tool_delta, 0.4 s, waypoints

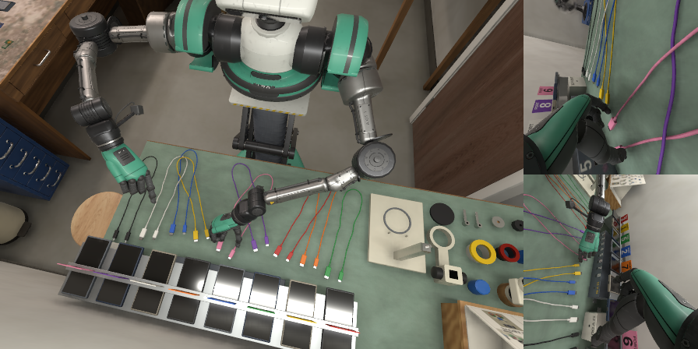R -340 672 270, -23 93 -30, 80 0 -60, 72, tips 15 -12 123, 15 105 124, 6 44 74, -10 40 66, -22 38 60. L -126 891 168, -6 82 -57, 97 -10 -24, 48, tips 15 -3 124, 15 -90 125, 6 -43 74, -10 -40 66, -22 -39 60. Base. Camera 909, 0 91 42, 100 0 0

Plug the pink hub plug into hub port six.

R500500500500500500499t500500500i500500501m500500500r500500501l500500500 L499485499500500500501t500500500i499500500m500500499r500500500l500500500
